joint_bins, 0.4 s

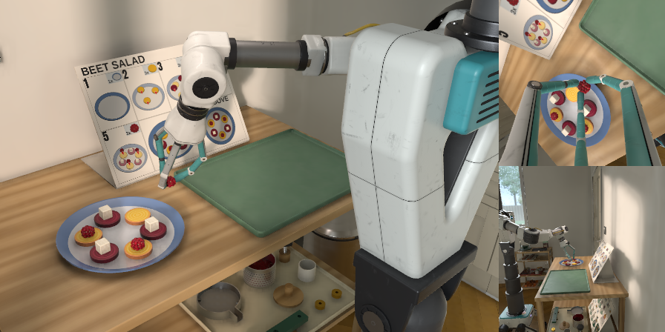R joints 66 30 -75 94 -130 80 55, 610 -29 89, 40 5 -91, -91 -11 -41, 21, tips 0 -13 197, 17 6 198, -18 7 198. Torso joints 472. Base. Camera -251 497 686, 65 -58 -49, -65 -76 2

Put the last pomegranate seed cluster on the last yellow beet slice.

122 104 124 98 120 114 118 9 128 128 128 128 128 128 128 128 128 128 128 128 128
